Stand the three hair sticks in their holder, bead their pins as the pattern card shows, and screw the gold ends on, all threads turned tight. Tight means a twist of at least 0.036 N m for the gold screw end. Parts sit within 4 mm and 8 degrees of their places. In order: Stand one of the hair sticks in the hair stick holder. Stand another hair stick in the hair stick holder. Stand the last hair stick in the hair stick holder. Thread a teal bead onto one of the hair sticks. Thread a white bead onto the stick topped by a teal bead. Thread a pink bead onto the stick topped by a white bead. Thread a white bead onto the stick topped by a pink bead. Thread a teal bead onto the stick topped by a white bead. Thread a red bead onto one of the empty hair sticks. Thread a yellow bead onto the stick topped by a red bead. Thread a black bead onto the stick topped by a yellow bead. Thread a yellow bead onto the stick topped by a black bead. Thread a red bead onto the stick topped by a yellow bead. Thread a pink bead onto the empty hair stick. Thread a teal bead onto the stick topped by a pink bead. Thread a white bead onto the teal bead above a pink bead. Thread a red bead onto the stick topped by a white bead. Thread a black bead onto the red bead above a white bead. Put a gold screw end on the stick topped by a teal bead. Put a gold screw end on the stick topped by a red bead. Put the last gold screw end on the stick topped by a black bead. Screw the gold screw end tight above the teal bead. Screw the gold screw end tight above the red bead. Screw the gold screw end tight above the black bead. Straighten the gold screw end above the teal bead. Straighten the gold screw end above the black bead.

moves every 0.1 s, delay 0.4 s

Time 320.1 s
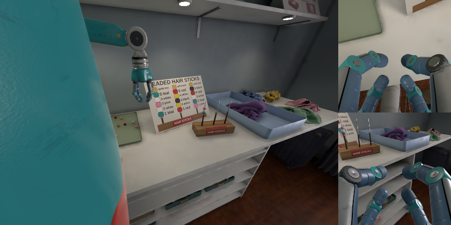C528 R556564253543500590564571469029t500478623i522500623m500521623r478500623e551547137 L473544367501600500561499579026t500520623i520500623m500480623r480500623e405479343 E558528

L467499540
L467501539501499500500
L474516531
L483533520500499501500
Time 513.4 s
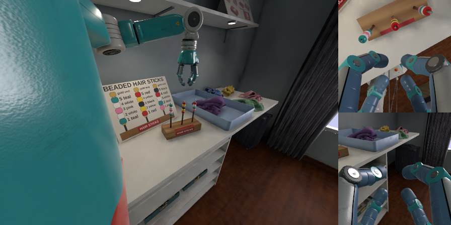C528 R556565254543500590564571469029t500478623i522500623m500521623r478500623e549547137 L520529375500600501572499570026t500520623i519500623m500481623r480500623e450488359 E558528

L487500487500519500500
L488506489500518500500
L491510491500518500500
L492513492500518501500
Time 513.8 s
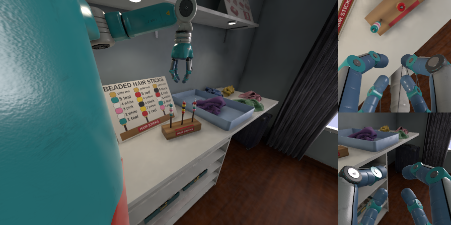C528 R556565254543500590564571469029t500478623i522500623m500521623r478500623e549547137 L513525367500600501588500548026t500520623i519500623m500481623r480500623e443484358 E558528

L492516492500519501500
L492517492500518500500
L492516492500518500500
L492516492500518500500
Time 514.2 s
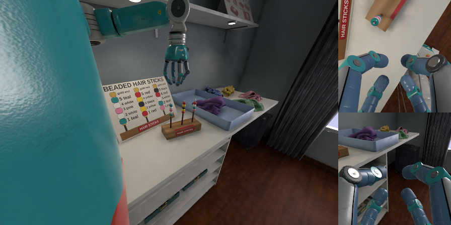C528 R556565254543500590564571469029t500478623i522500623m500521623r478500623e549547137 L508527363500600501598500522026t500520623i519500623m500481623r480500623e436482357 E558528

L492517492500519500500
L492517492499519500500
L494513494499515500500
L497506497
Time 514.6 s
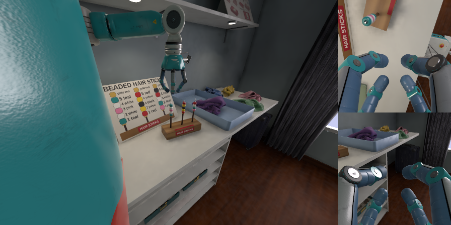C528 R556565254543500590564571469029t500478623i522500623m500521623r478500623e549547137 L505534359500600501600500495026t500520623i519500623m500481623r480500623e433483356 E558528

hold
hold
hold
B494500502
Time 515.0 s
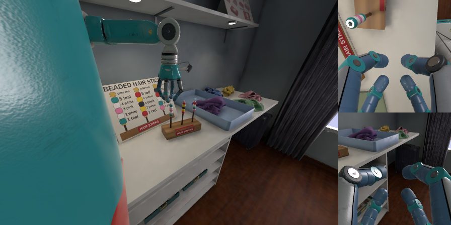C528 R556565254543500590564571469029t500478623i522500623m500521623r478500623e549547137 L502541356500600500595500469026t500520623i519500623m500481623r480500623e429484355 E558528

B481500505
B468500510
L494497496 B457500513
B448500517
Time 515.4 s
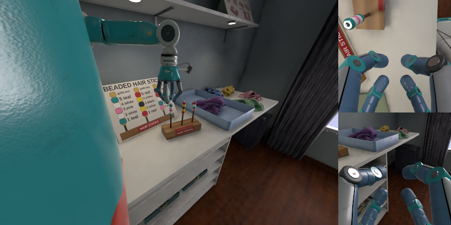C528 R556565254543500590564571469029t500478623i522500623m500521623r478500623e549547137 L502542356500600500595500468026t500520623i519500623m500481623r480500623e429484355 E558528

B442500520
B440500521
B441501522
L499499500 B446501521
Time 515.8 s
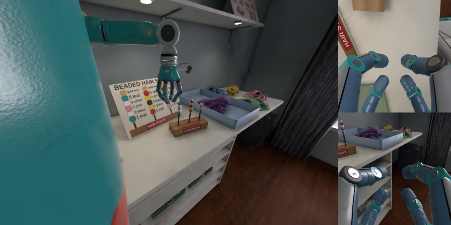C528 R556565254543500590564571469029t500478623i522500623m500521623r478500623e549547137 L501542356500600500595500468026t500520623i519500623m500481623r480500623e429484355 E558528

B455501520
B468501517
B482501514
L505500502
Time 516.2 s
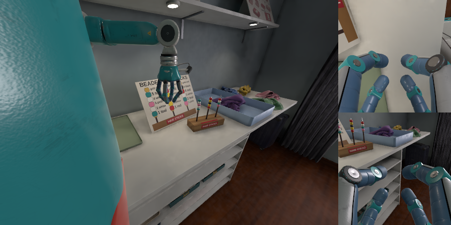C528 R556565254543500590564570469029t500478623i522500623m500521623r478500623e549547137 L502542356500600500595500468026t500520623i519500623m500481623r480500623e429484355 E558528

hold
hold
hold
hold
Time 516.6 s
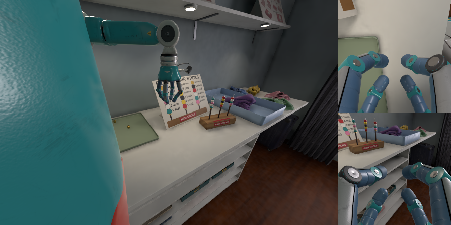C528 R556565254543500590564570469029t500478623i522500623m500521623r478500623e550547138 L502542356501600500595499468026t500520623i519500623m500481623r480500623e430484355 E558528

L499499500
hold
hold
hold
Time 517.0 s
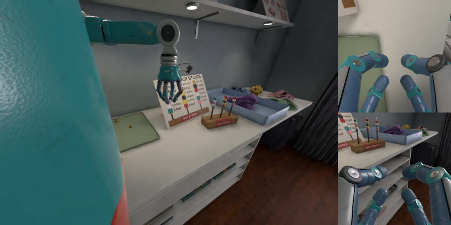C528 R556565254543500590564571469029t500478623i522500623m500521623r478500623e549547137 L502542356500600500595500468026t500520623i519500623m500481623r480500623e429484355 E558528

hold
Le499513498
Le500525496
Le501531494
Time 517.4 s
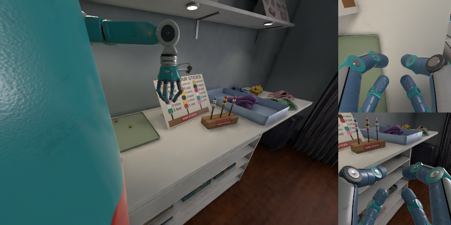C528 R556565254543500590564571469029t500478623i522500623m500521623r478500623e549547137 L502542356500600500595500468026t500520623i519500623m500481623r480500623e429484355 E558528

Le503532493
Le505533492
Le506529492
hold
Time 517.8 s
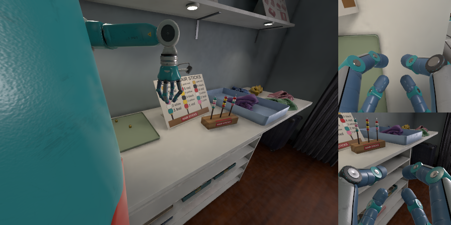C528 R556565254543500590564571469029t500478623i522500623m500521623r478500623e549547137 L502542356500600500595500468026t500520623i519500623m500481623r480500623e429489354 E558528

hold
hold
L488488505500496500500e487482502
L476478510500491500500e473460503
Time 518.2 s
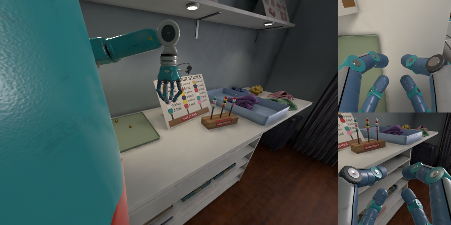C528 R556565254543500590564571469029t500478623i522500623m500521623r478500623e549547137 L502542356501600500595499468026t500520623i519500623m500481623r480500623e431502351 E558528

L468471513500489500500e468450500
L465469514500488500500e466460493
L462471516500486500500e467476487
L459477518500486500500e469483484
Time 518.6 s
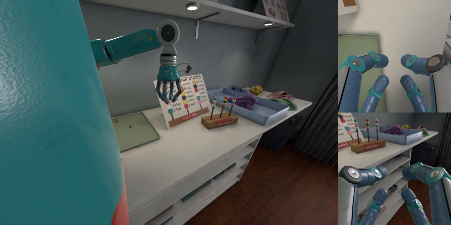C528 R556565254543500590564571469029t500478623i522500623m500521623r478500623e549547137 L500540357500600500595500470026t500520623i519500623m500481623r480500623e429500351 E558528

L457487519499487500500e470490482
L455496520500487500500e471499480
L454505521500488501500e472502479
L455510521500489501500e476505480
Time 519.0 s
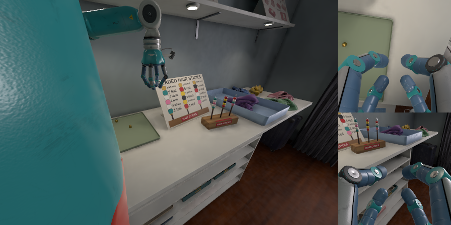C528 R556565254543500590564571469029t500478623i522500623m500521623r478500623e549547137 L485528363501600500599500488026t500520623i519500623m500481623r480500623e415484348 E558528

L456512520500489501500
L456513520500488501500
L455513520500488501500
L455512520500489500500
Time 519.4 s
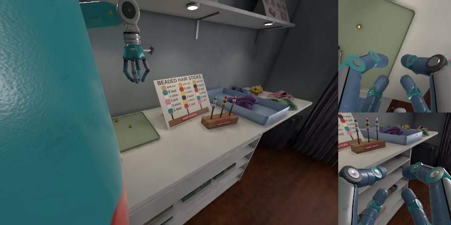C528 R556564254543500590564571469029t500478623i522500623m500521623r478500623e549547137 L466526372501600500600499508026t500520623i519500623m500481623r480500623e402482340 E558528

L456512520501489500500
L456512520501489501500
L455513520500489501500
L456512520500489500500
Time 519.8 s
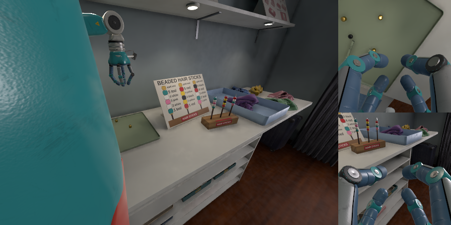C528 R556564254543500590564571469029t500478623i522500623m500521623r478500623e549547137 L447532381500600499597500525026t500520623i519500623m500481623r480500623e395486332 E558528

L460511518500490500500
L466510515500491500500
L480505509
L493501503501498501500
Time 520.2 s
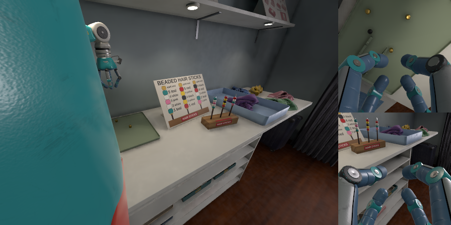C528 R556564254543500590564571469029t500478623i522500623m500521623r478500623e549547137 L427537390500600500591500541026t500520623i519500623m500481623r480500623e391489328 E558528

hold
hold
hold
hold
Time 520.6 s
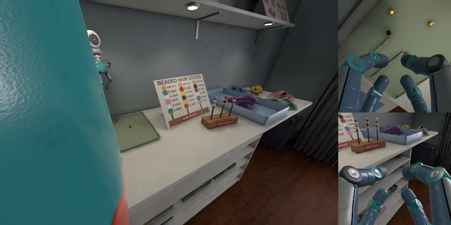C528 R556564254543500590564571469029t500478623i522500623m500521623r478500623e549547137 L413542396501600499586500552026t500520623i519500623m500481623r480500623e391489328 E558528

hold
hold
L500500500
hold
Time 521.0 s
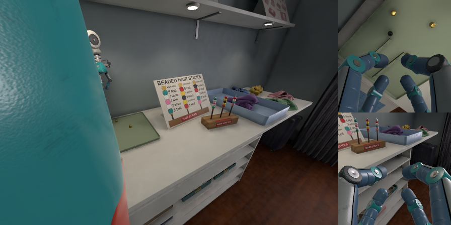C528 R556564254543500590564571469029t500478623i522500623m500521623r478500623e549547137 L413542396500600500585500552026t500520623i519500623m500481623r480500623e391489328 E558528

hold
hold
L499513499
L497528498
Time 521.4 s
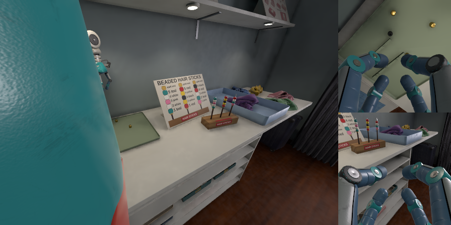C528 R556564254543500590564571469029t500478623i522500623m500521623r478500623e549547137 L413542396500600500585500552026t500520623i519500623m500481623r480500623e391489328 E558528

L495537497
L494541497
L494543497e506524496
L494544497
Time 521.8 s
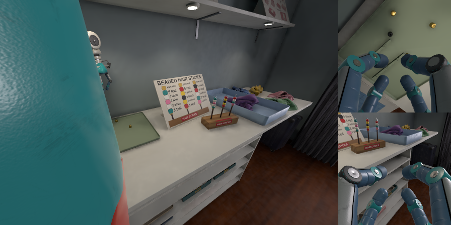C528 R556564254543500590564571469029t500478623i522500623m500521623r478500623e549547137 L413544396500600500585500552026t500520623i519500623m500481623r480500623e391490328 E558528

L494545497500500499500
L494544496
L495539497
L496532497
